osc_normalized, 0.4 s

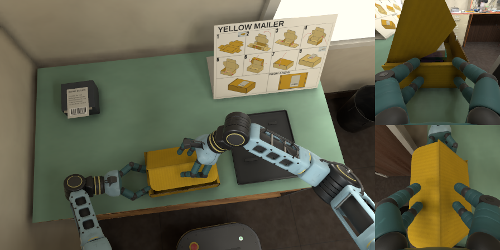R 416 120 203, -13 58 -81, 99 -1 -16, 54, tips 19 -35 132, 19 35 131, -19 35 131, -19 -35 131. L 411 266 65, 0 -96 -27, -100 1 -2, 51, tips 20 31 131, 19 -36 131, -19 -32 130, -19 38 131. Base. Camera 237 163 1104, 31 -7 -95, -17 -99 1

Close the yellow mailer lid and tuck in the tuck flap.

[-0.135, -0.003, -0.152, -0.007, -0.416, 0.005, 0.03, 0.000, 0.000, 0.000, 0.000, 0.000, 0.000, 0.000, 0.000, 0.000, 0.000, 0.000, 0.000, 0.000, 0.000, 0.000, 0.000, 0.000, 0.000, -0.06, 0.000, 0.000, 0.000, 0.000, 0.000, 0.000, 0.000, 0.000, 0.000, 0.000, 0.000, 0.000, 0.000, 0.000, 0.000]
